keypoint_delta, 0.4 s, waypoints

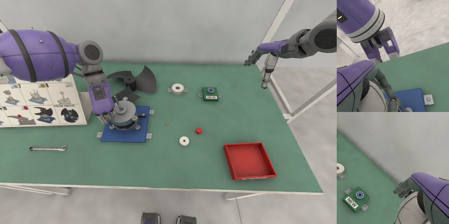R 301 327 392, 0 100 0, -15 0 99, 96, tips 15 -12 123, 21 106 124, 4 106 125, -13 107 122. L -229 447 286, -7 100 3, -38 -5 92, 0, tips 18 -35 106, 19 -55 108, 6 -44 67, -10 -40 59. Base. Head 4 55. Camera 537, 0 82 57, 100 0 0

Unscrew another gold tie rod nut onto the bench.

R500501500500499500500500500t500500500i500500500m500500500r500500500 L500500510488500477509500498t500494497i501507496m500500495r500499497 B500500500
